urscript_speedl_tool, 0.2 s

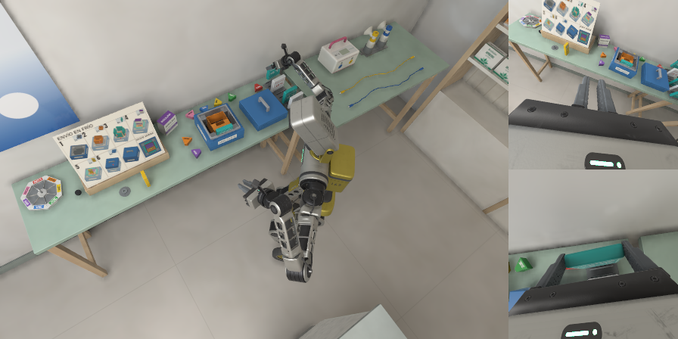R 236 1345 1499, -41 75 52, 79 1 61, 99. L 43 1059 517, -59 53 61, 72 0 70, 16. Base. Camera 1509, 7 87 48, 100 -8 0

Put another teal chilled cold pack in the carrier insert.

speedl(in_tool([0.132, -0.045, -0.165, 0.09, -0.01, -0.10]), a=5) # right
rq_move(48) # right
speedl(in_tool([0.000, 0.000, 0.000, 0.00, 0.00, 0.00]), a=5) # left
rq_move(219) # left
set_base([0.000, 0.000, 0.00])
